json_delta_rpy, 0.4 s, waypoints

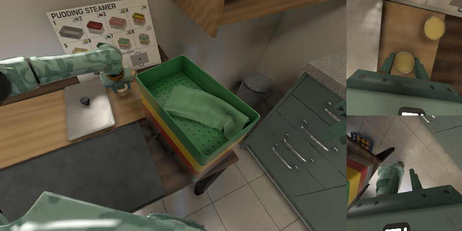R 397 -320 985, -1 0 -100, -1 -100 0, 28. L 598 344 809, 28 18 -94, 54 -84 0, 49. Base. Head 12 55. Camera 159 15 1308, 56 12 -82, 21 -98 0

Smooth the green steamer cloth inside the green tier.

{"right": {"position": {"x": 0.0, "y": 0.0, "z": -0.1}}, "left": {"position": {"x": 0.3, "y": 0.0, "z": -5.4}, "grip": 0.37}, "head": {"pan": 0.2, "tilt": -0.1}}
